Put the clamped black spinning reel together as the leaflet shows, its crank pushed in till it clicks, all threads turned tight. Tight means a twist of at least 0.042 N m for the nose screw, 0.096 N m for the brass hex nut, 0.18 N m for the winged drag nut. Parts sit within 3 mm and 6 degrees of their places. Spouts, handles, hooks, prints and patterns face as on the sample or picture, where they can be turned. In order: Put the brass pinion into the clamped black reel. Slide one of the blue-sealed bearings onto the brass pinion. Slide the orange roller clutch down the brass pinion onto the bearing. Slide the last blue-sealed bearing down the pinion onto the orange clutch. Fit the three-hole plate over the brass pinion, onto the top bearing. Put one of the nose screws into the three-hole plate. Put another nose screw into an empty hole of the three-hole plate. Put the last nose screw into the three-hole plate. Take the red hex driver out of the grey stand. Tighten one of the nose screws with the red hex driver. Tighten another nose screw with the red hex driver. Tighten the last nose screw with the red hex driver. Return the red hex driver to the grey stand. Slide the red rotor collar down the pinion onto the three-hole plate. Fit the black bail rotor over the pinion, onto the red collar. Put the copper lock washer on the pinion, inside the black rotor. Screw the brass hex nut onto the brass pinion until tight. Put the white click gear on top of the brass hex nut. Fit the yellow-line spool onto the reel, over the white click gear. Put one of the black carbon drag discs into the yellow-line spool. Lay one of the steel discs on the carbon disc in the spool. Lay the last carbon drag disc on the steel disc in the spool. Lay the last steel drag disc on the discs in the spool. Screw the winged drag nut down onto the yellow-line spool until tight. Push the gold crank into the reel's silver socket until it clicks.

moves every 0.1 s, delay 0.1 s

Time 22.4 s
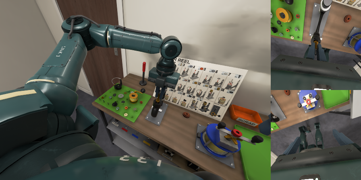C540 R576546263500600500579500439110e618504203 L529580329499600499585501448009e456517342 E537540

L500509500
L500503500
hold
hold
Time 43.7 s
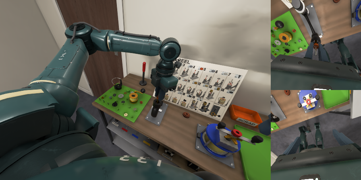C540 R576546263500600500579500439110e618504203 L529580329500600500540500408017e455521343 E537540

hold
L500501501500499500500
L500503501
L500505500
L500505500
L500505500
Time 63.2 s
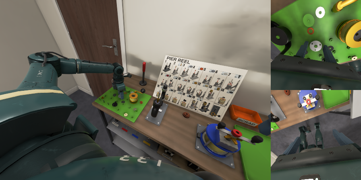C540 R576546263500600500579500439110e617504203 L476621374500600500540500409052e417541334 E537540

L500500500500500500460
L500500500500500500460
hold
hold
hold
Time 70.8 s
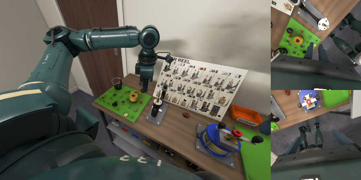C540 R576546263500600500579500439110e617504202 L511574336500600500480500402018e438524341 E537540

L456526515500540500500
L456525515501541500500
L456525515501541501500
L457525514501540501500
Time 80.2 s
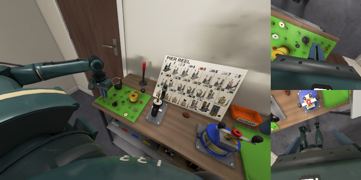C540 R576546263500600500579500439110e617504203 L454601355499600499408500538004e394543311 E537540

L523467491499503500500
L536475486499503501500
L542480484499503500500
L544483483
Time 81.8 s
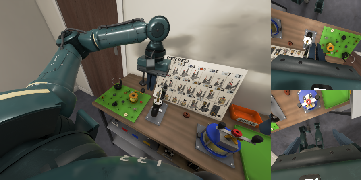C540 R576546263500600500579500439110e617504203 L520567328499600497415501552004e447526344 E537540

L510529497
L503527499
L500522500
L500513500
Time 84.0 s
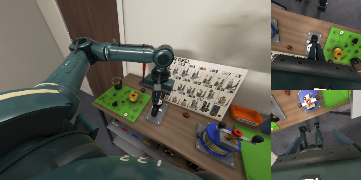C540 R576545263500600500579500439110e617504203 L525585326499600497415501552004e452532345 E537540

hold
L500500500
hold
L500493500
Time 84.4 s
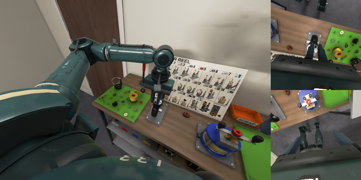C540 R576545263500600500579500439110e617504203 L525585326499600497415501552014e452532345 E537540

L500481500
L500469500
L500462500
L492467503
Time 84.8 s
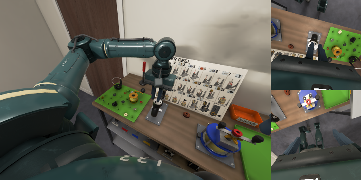C540 R576545263500600500579500439110e617504203 L525577326500600497415501552014e452530345 E537540

L477480509500498500500
L465496515500497500504e463500494
L459508518500496500500e456508492
L457514518500496500500e454514489
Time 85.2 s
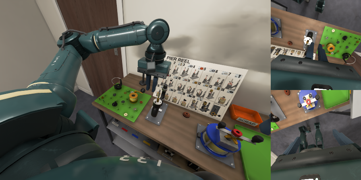C540 R576545263500600500579500439110e617504203 L516568330500600497413501550015e443527343 E537540

L456516518501496501500e456515486
L456516519501495501500e456513482
L456516519500495501500
L456516519500496500500
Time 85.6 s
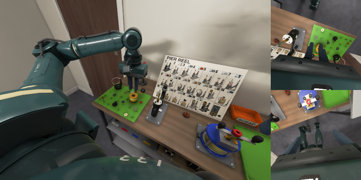C540 R576545263500600500579500439110e617504202 L497575338500600498410501544018e423533337 E537540

L457516518500496500500
L457516518501495501500
L457516518501495501500
L456516519501496500500
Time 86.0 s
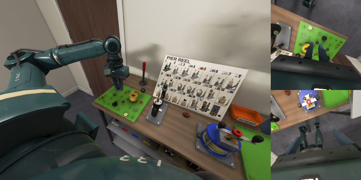C540 R576545263500600500579500439110e617504203 L478582347500600498407501538018e407539326 E537540

L456515518500496500500
L457516518500495501500
L458517518501495501500
L465524515501496500500
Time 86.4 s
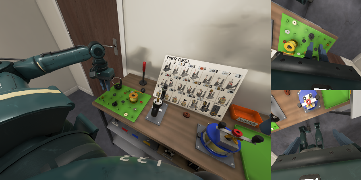C540 R576545263500600500579500439110e617504203 L458589355500600498405501531018e396542315 E537540

L479535510501496500500
L490538505501496501500
L497530501
L499518500500499500500
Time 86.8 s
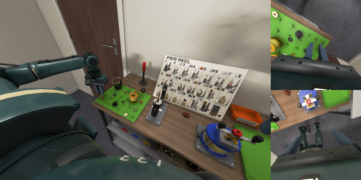C540 R576545263500600500579500439110e617504202 L448603360499600499403500525018e393542309 E537540

L500508500
hold
hold
hold
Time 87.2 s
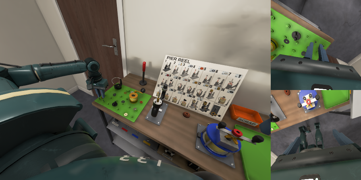C540 R576545263500600500579500439110e617504203 L447607360499600499403500524018e393542310 E537540

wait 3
L500509500
L500518500501500499500
L499521499
L499518499
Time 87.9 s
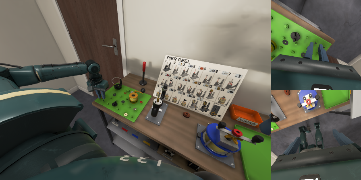C540 R576545263500600500579500439110e617504203 L448611360500600499403500524018e393542310 E537540

L500514500
L500509500
L500504500
L500501500
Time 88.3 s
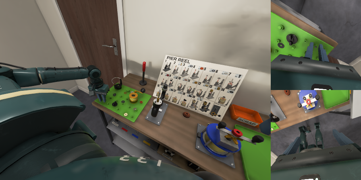C540 R576545263500600500579500439110e617504202 L447618359500600500403500524018e394542311 E537540

hold
hold
L500500500500500500481
hold
hold
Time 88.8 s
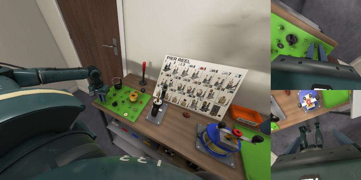C540 R576545263500600500579500439110e617504203 L447618359500600500403500524010e394542311 E537540

hold
hold
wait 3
L500495500
L500489500
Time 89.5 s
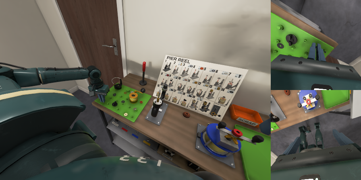C540 R576545263500600500579500439110e617504203 L447618359500600500403500524005e394542311 E537540

L500484500
L500483500
L500489500
hold
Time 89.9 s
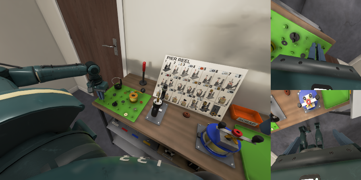C540 R576545263500600500579500439110e617504203 L447611360500600500403500524005e393542310 E537540

hold
hold
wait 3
L511493496500495500500
L522484491500490500500
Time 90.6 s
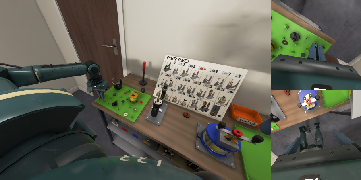C540 R576545263500600500579500439110e617504203 L448611359500600500403500523005e393542310 E537540

L531478488500486500500
L537475486500483500500
L539473486499481500500
L539472486499481500500
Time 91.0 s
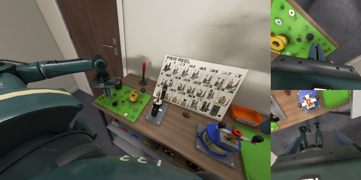C540 R576545263500600500579500439110e617504203 L462600354500600500400500500005e396542315 E537540

L540472485500481500500e522495525
Re500498500 L540473485500481500500e525490525
L540473486499481500500
L540472486499481500500
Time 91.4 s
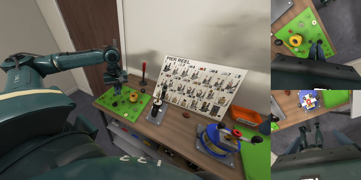C540 R576546263500600500579500439110e617504203 L480589347500600500404500472005e406540326 E537540

L539473485500481499500
L539473485500481499500
L540473485499482500500e537481519
L540473486499482500500
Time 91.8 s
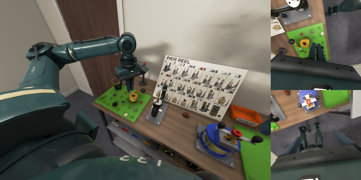C540 R576546263500600500579500439110e617504203 L497576340500600500416500446005e421535336 E537540

L539473486500481500500
L539473485500481499500
L539473485500481499500
L539473486500481500500
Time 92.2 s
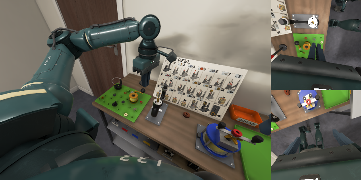C540 R576546263500600500579500439110e617504202 L515564334500600500434500424005e439525342 E537540

L540473486500482500500e542476499
L538479486500482500500
L526505490500481499500
L514530495500481499500
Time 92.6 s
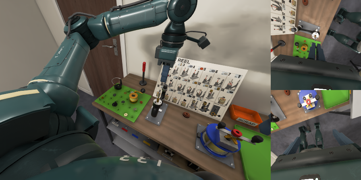C540 R576546263500600500579500439110e617504203 L531555327500600500458500409005e458516342 E537540

L504539499499489499500
L501536500
L500533500500500500500e498511503
L500533500
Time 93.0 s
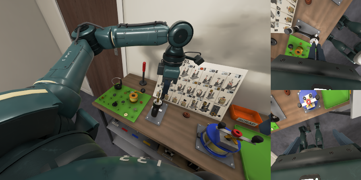C540 R576546263500600500579500439110e617504202 L534571327501600499471500404005e460522343 E537540

L500529501
L499522500
L499512500
hold
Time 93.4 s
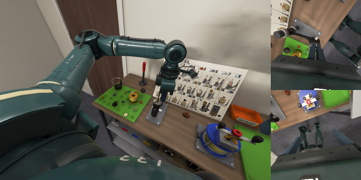C540 R576546263500600500579500439110e617504202 L533582327501600499471500404005e460526344 E537540

hold
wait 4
L500501500
L501501500501499500500
L501503500
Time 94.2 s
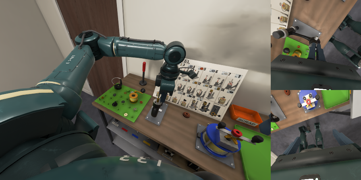C540 R576546263500600500579500439110e617504202 L533582327501600500471500404005e460527345 E537540

L500504500
L499505500
L500505500
L500505500
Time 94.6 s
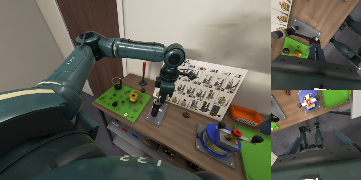C540 R576546263500600500579500439110e617504202 L534584327501600500472501404005e460527345 E537540

L500505500
L500504500
hold
hold
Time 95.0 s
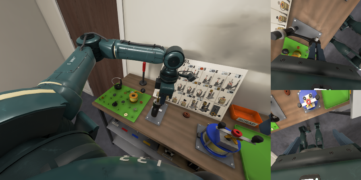C540 R576546263500600500579500439110e617504203 L534586327501600501472501404005e460528345 E537540

L500501500500500500510
hold
hold
hold
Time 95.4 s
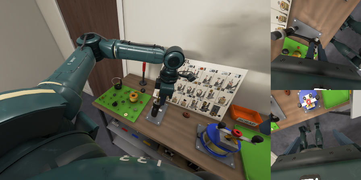C540 R576546263500600500579500439110e617504202 L534586327501600501472501404015e460528345 E537540

L500493500
L500480500
L500469500
L500462500e500482496
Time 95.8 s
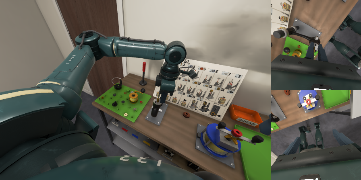C540 R576546263500600500579500439110e617504202 L534580327501600501472501404015e460527345 E537540

L500458500e501480495
L500456500e501479494
L490463504499500500503
L473478511
